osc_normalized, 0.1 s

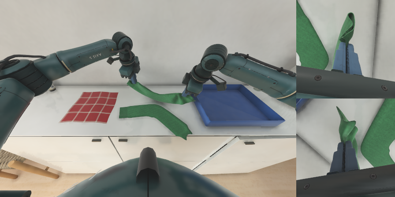R 480 -179 130, 32 9 -94, -90 35 -27, 2. L 578 76 140, 25 -10 -96, 89 -35 27, 3. Base. Head 0 43. Camera 111 1 440, 73 0 -68, 0 -100 0

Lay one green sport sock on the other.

[-0.043, 0.016, -0.043, -0.005, -0.022, 0.004, 1.00, -0.048, 0.022, -0.042, -0.005, -0.039, 0.000, 0.96, 0.000, 0.000, 0.000, 0.000, 0.000]
